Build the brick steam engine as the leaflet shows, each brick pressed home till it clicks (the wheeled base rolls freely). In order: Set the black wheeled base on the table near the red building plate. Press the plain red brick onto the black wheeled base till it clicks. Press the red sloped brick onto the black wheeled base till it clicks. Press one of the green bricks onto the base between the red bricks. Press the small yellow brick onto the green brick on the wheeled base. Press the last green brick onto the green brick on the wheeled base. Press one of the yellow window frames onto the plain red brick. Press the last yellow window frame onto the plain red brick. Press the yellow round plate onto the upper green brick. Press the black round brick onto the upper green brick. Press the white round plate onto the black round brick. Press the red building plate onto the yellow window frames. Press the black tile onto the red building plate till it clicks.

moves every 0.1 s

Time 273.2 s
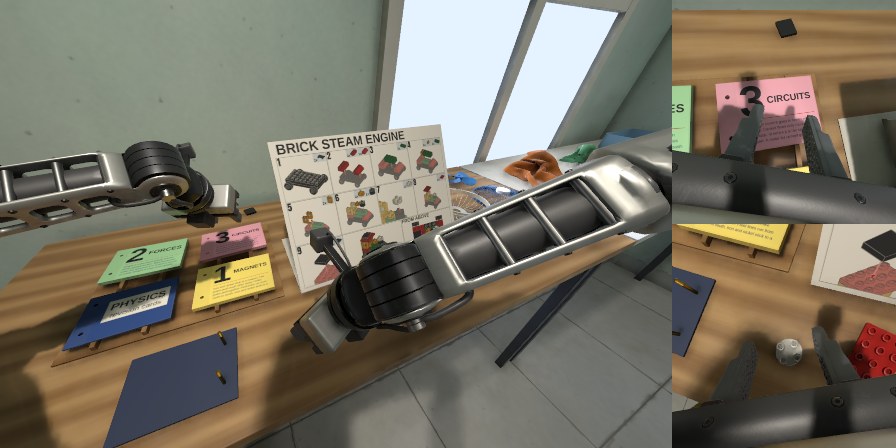C535 R489586305455582536562500579056e579512290 L437571359494577564600500509040e383531279

L481510549500487500500
R500500500 L484509550500487500500
L488509549501487500500e530501531
L492507547501488500500e532500529
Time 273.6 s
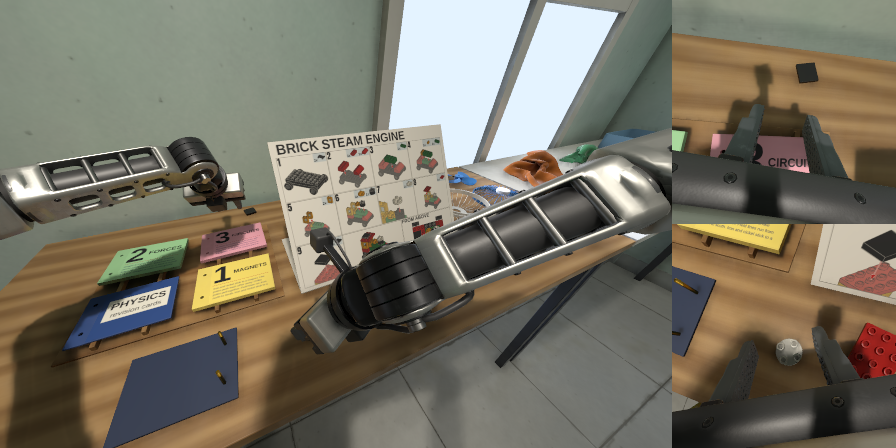C535 R489586305455582536562500579056e579512290 L429576381482577561596500529040e394532291

L495506543500489500500e535501528
L498505535500491500500
L500504527501493500500
L501501515501496500500
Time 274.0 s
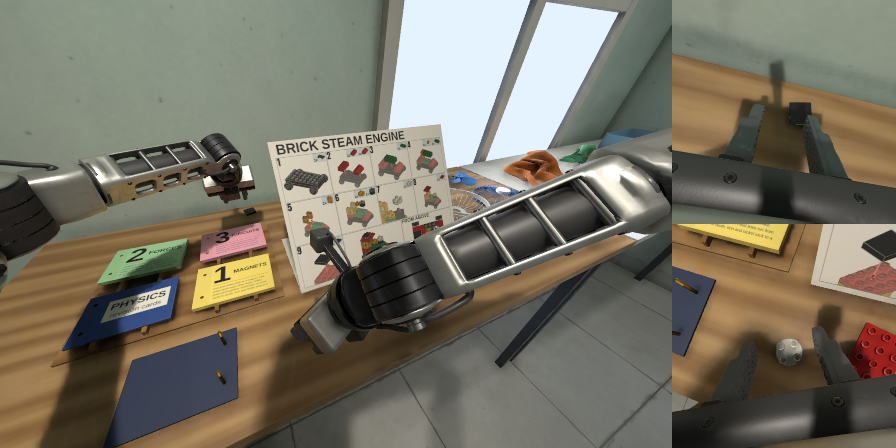C535 R489586305455582536562500579056e579512290 L427578396473577558591500542040e407533301

L502500505
hold
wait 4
L501500500
hold
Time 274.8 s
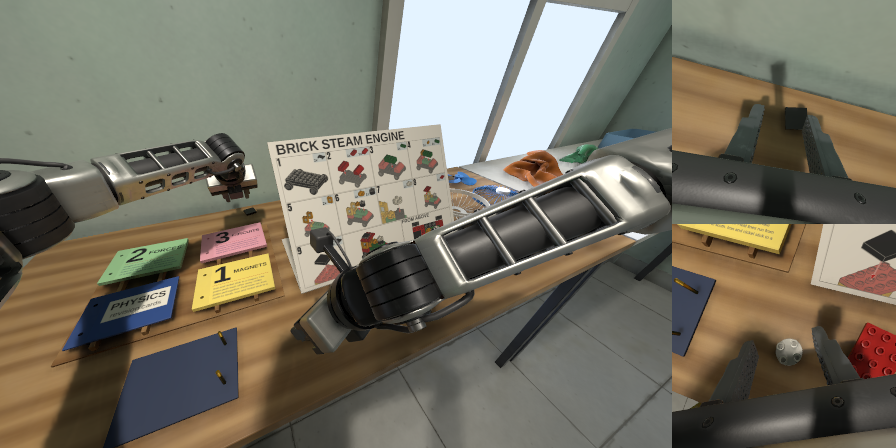C535 R489586305455582536562500579056e579512290 L427578397473577558590500543040e408533302

hold
hold
R500510500
R501519500500501500500
R501520500
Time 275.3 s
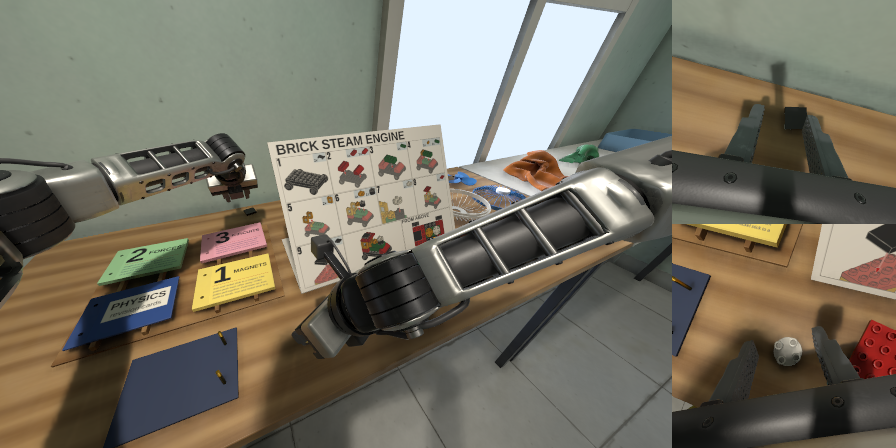C535 R489590305455582536562500578056e579516291 L427578397473577558590500543040e409533302

R500515500e498509504
R500508500
L500500500
R500502500
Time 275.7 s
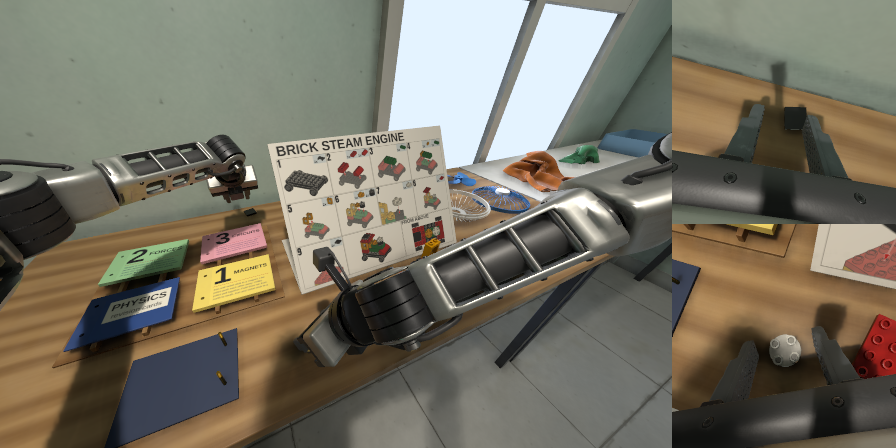C535 R489594305455582536562500578056e579519292 L427579397473577558590500543040e409533302

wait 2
R500501500
R500500500500499499464
R500499500
R501499501500500500500
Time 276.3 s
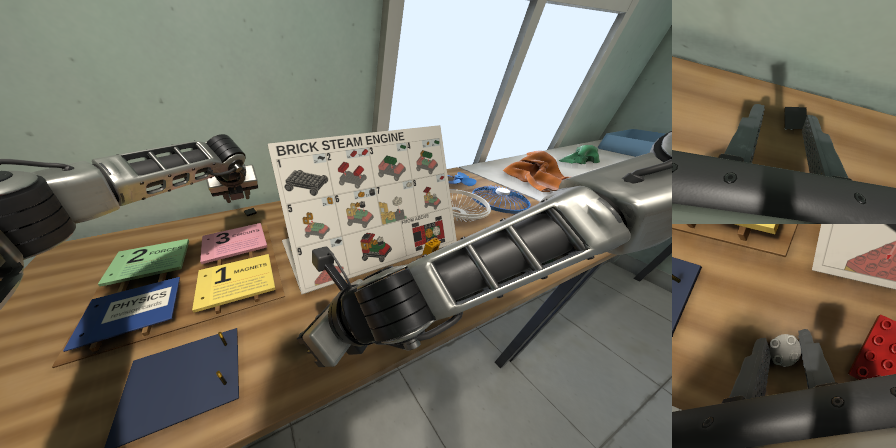C535 R489594305455582536562499579031e578518292 L428579397473577558590500543040e409533302

hold
R500499500
R500492500
R501483501500501500500
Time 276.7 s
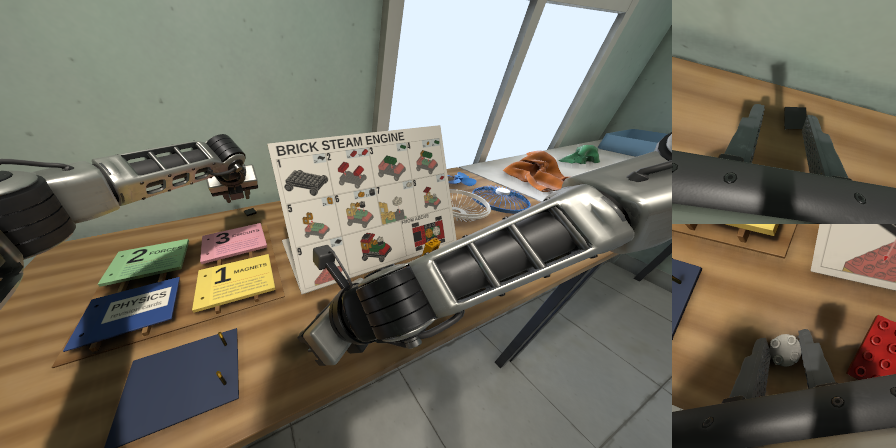C535 R489592305455582536562500579031e579517292 L428579397473577558590500543040e409533302

R506476503500502500500
R513472505500504500500
R524470509500505500500e523476480
R532471513500506500500e530478475
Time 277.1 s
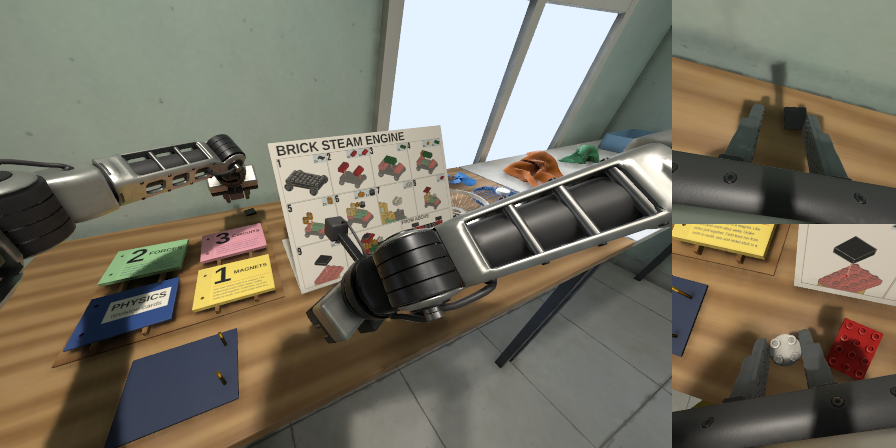C535 R495581307457582538566500575031e585509286 L428579397473577558590500543040e409533302

R538475515500506500500e535484472
R541478517500506500500
R543481518500506500500
R544483518500506500500
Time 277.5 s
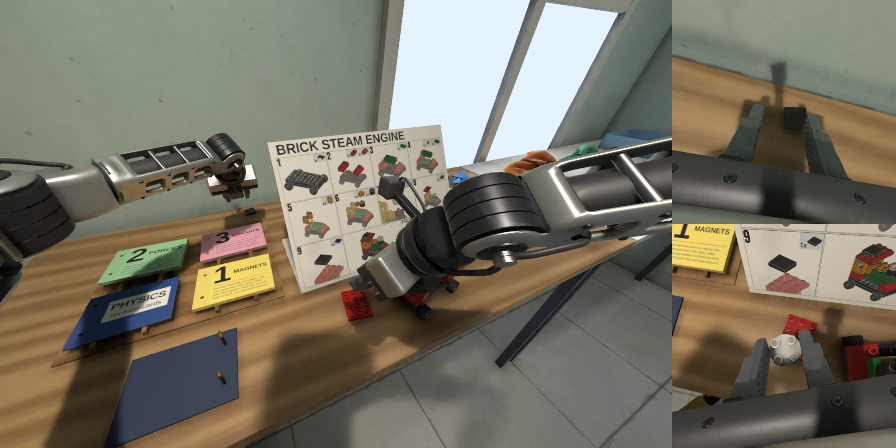C535 R512570315460581542572500569031e601504274 L428578397473577558590500543040e409533302

R544487517500506499500
R541490516500506499500e523504475
R536495515500505500500e518505479
R529500512500504500500
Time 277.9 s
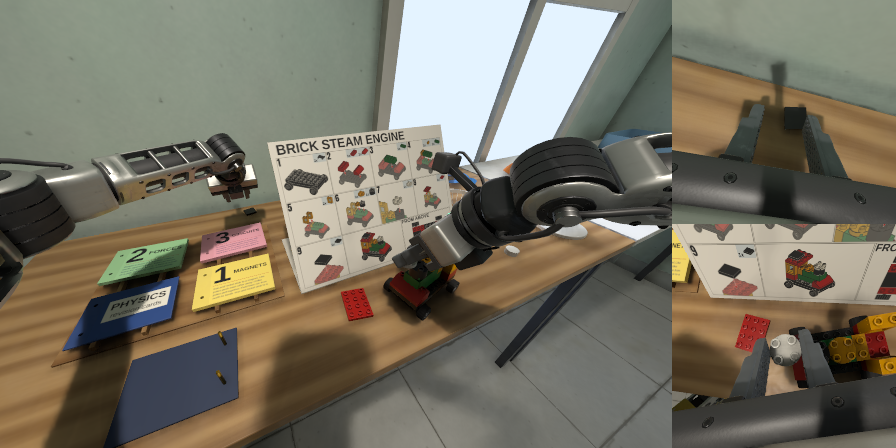C535 R530566321464582545578500563031e612507263 L428578397473577558590500543040e409533302

R519506508500503500500
R509509503500502500500
R503507501
R501503500
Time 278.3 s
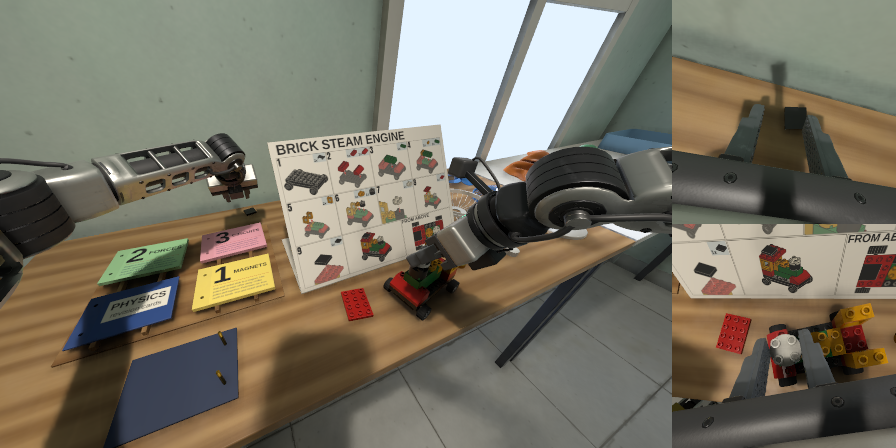C535 R535568323465581546580500560031e614509260 L427578397473577558590500543040e409533302

hold
hold
R500500501500500499500
R500501501
R500502501
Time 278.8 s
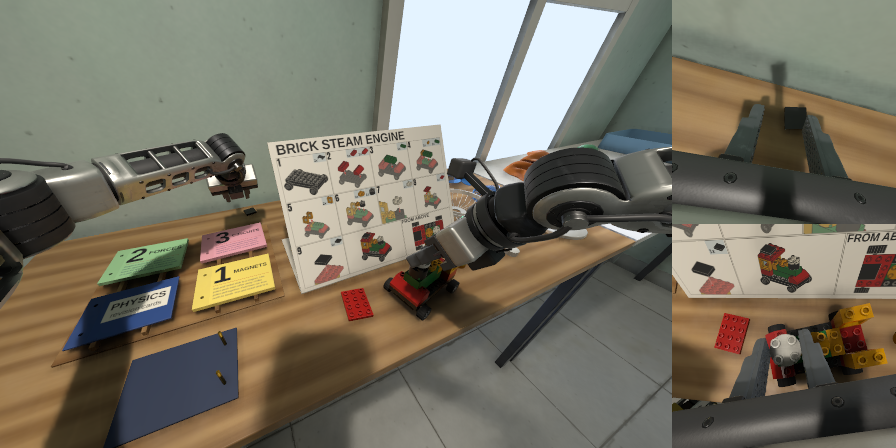C535 R535569324466582546580500560031e614509261 L428578397473577558590500543040e409533302

R500504500
R500505500
R500505500
R500509500499500499500
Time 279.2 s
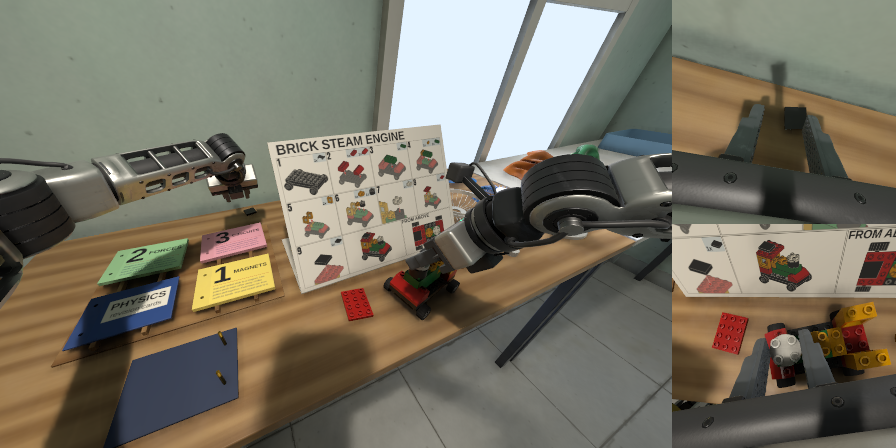C535 R535570324466582546580500560031e614510261 L428578397473577558590500543040e409533302

R500514500498500498500
R500514500
R500511500
R500506500498500500500
